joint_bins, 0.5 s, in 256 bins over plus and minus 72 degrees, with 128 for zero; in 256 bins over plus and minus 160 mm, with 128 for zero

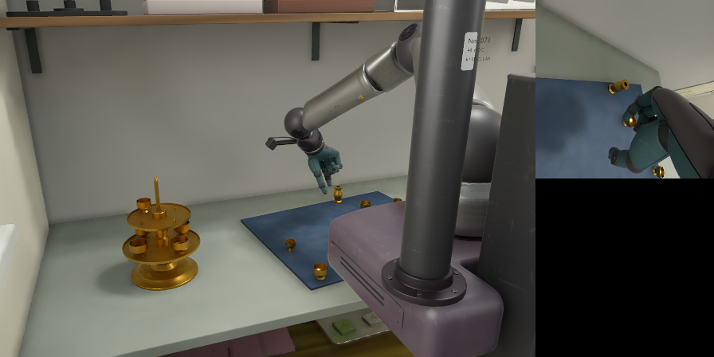R joints 25 72 47 73 80 -67 -95, 676 -96 113, -20 -24 -95, 78 -63 0, 29, tips 15 17 124, 15 77 125, 6 44 74, -10 40 66, -21 39 59. Torso joints 830. Base. Camera -417 456 569, 89 -31 -34, -33 -94 -1

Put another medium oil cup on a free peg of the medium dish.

133 139 122 110 126 131 114 76 128 128 128 128 128 128 128 128 128 128 128 128 128 128 128 128 128 128 128
